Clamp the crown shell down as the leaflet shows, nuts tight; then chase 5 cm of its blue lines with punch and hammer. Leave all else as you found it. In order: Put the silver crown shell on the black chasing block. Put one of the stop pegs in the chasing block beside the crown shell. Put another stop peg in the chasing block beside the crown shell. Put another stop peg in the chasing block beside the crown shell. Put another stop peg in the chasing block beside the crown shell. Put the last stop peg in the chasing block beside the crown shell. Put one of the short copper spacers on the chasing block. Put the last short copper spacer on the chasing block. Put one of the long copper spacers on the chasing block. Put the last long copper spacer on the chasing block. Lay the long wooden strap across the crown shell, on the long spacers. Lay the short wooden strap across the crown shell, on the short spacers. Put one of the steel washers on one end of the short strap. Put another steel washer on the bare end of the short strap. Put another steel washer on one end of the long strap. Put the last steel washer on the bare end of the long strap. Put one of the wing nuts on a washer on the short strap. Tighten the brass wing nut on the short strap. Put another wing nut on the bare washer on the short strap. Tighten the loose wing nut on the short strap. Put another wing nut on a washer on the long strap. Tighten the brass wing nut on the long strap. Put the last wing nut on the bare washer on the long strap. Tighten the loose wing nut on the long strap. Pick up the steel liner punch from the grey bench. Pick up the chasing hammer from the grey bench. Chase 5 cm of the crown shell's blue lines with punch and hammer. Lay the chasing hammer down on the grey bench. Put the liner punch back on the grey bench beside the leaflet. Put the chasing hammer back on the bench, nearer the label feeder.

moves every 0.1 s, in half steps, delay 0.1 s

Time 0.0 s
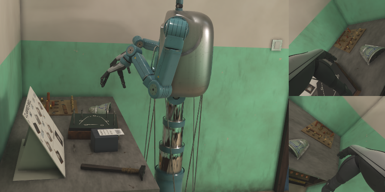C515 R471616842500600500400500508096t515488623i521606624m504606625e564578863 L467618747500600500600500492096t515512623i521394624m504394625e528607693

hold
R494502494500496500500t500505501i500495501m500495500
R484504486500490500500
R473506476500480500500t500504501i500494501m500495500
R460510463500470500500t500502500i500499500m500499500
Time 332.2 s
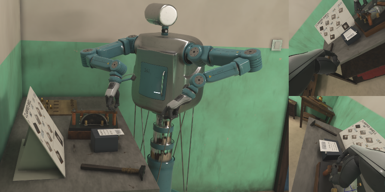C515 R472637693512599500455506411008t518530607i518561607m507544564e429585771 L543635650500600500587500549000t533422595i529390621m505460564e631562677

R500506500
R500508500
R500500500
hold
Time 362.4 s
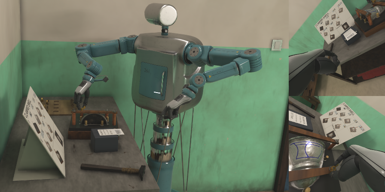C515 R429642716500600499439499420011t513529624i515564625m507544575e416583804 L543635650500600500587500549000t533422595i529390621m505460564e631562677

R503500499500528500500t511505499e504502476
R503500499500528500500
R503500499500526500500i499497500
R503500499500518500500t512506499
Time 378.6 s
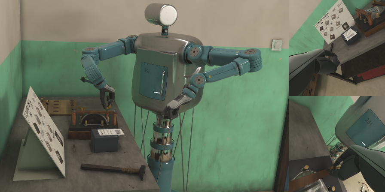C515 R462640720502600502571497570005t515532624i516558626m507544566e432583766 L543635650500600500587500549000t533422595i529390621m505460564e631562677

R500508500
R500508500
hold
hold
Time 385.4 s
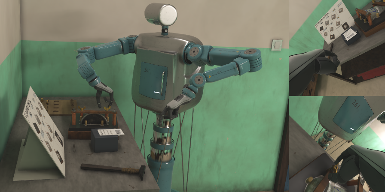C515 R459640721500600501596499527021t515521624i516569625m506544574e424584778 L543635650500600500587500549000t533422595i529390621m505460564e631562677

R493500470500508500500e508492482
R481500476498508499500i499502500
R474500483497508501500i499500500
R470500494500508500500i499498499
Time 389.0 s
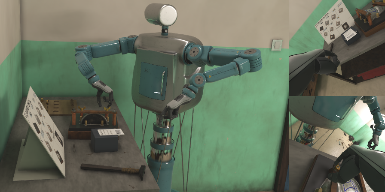C515 R459640724501600500598500478020t515521624i516567625m506544574e418583794 L543635650500600500587500549000t533422595i529390621m505460564e631562677

R497498473i499507500
R497498484498504499500i498507500
R503500492
R510502497
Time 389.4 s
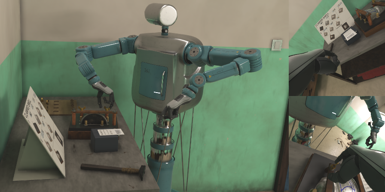C515 R460641720501600501597499474023t515521624i516573625m506544574e419584791 L543635650500600500587500549000t533422595i529390621m505460564e631562677

R513502500
Ri500498500
Ri500497500
R500500500i500497500
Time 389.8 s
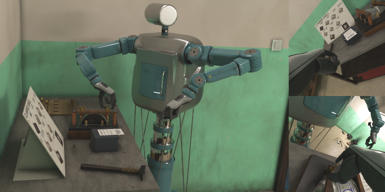C515 R462641720501600500597499474024t515521624i515576625m506544574e419584791 L543635650500600500587500549000t533422595i529390621m505460564e631562677

hold
R500500500500498500500t500502500i500498500
R500502500500488500500t500505500i500495500
R501502498502476501500
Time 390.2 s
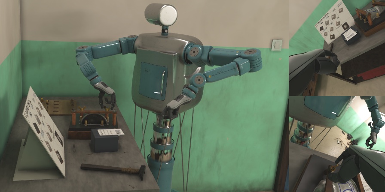C515 R462641720501600500597499475022t515521624i515573625m506544574e419584791 L543635650500600500587500549000t533422595i529390621m505460564e631562677

R501502498502468501500t500505500i500495500
R501502498499468502500t500504500i500495500e511494470
R501502498499468502500t500504500i500495500
R501502498500470500500t500504499i500496499m500500499
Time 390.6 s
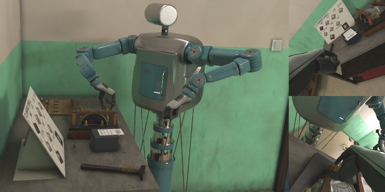C515 R462642719500600500600500494014t515527624i515568625m506544574e421584785 L543635650500600500587500549000t533422595i529390621m505460564e631562677

R500502500502494501500t500501500i500498500m499500500
R500502500502522501500t500501500i500498500m499500500
R499500502500536500500t500505499i501494499m500500498
R499500502500540500500t500501500i500500501m501500500
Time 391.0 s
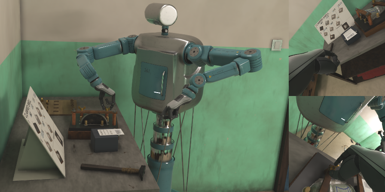C515 R462642719500600501600500496009t515530624i515564625m506544574e422584783 L543635650500600500587500549000t533422595i529390621m505460564e631562677

R500500500500540500500t500499500i500501500m500500501
R501500498500540500500i499502500e487490531
R500500500498540499500
R500500500498540499500t503500500i499502500
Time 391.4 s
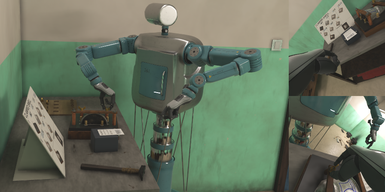C515 R462642719500600501596500470009t513529624i516563625m506543574e419584790 L543635650500600500587500549000t533422595i529390621m505460564e631562677

R500500500500534500500
R498500499500530500500i499502500
R499500497500528500500t505501501
R500500500500526500500
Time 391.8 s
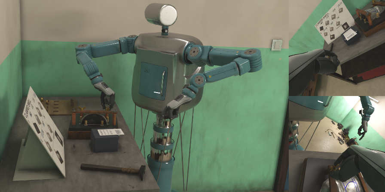C515 R462642719500600501584500445010t513529624i516563625m506544574e418583796 L543635650500600500587500549000t533422595i529390621m505460564e631562677

R500500500500526500500
R500500500500528500500t506501500
R500500500498528499500i498502501
R500500500498526499500
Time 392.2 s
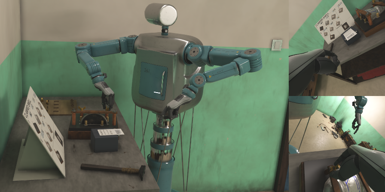C515 R462642719500600501571501430010t513529625i516564625m506544574e417582799 L543635650500600500587500549000t533422595i529390621m505460564e631562677

R500500500500526500500t507501500e497490509
R499500497500528500500t508502500
R501500498500528500500
R500500500500528500500t509502500
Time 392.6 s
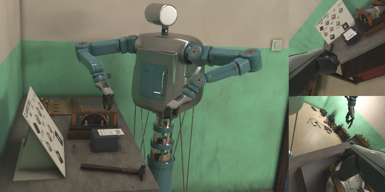C515 R462642719500600501557500418010t513529625i515564626m506544574e416580801 L543635650500600500587500549000t533422595i529390621m505460564e631562677

R500500500500528500500i498503500
R500500500500528500500t510503499
R500500500500528500500
R500500500500530500500t511503499
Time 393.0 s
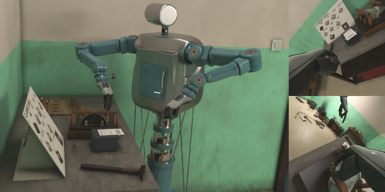C515 R462642719500600501540500408010t513529624i515564626m506544574e416581803 L543635650500600500587500549000t533422595i529390621m505460564e631562677

R500500500500530500500
R500500500500528500500t512503500
R500500500500528500500
R500500500500530500500t513504500
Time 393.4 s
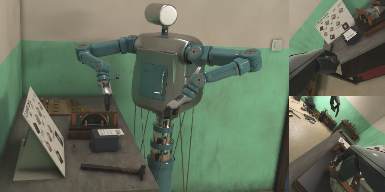C515 R462642719500600501522500402010t512529624i515564626m506544574e416584803 L543635650500600500587500549000t533422595i529390621m505460564e631562677

R500500500500530500500t514504499i498502500
R500500500500530500500e503508492
R500500500500528500500t515504499
R500500500500528500500t516504499
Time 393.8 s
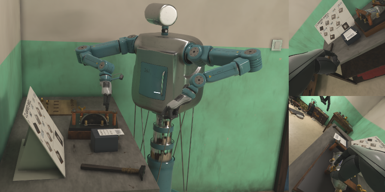C515 R462642719501600500502500400010t512529624i516564626m506544574e417586803 L543635650500600500587500549000t533422595i529390621m505460564e631562677

R500500500500530500500t517504499
R500500500500532500500
R500500500500530500500t518505499
R500500500500528500500t519505499
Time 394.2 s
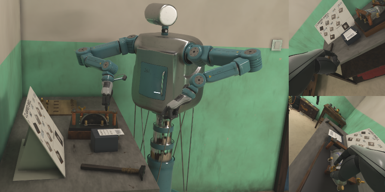C515 R462642719501600500483500401010t511529624i516565626m506544574e418589801 L543635650500600500587500549000t533422595i529390621m505460564e631562677

R500500500500522500500t520505498
Rt521505498i497501499
Ri496501499
Rt522506498
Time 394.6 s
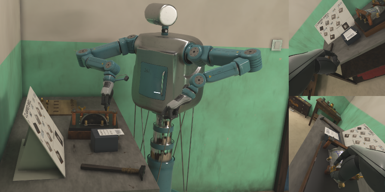C515 R462642719501600500473500404010t511529624i516565625m506544574e419590799 L543635650500600500587500549000t533422595i529390621m505460564e631562677

Rt510504500i498499500
R500498500501498503500
R500498500501482503500t508501500i499501500
R500500500500470500500t506498500i499503500
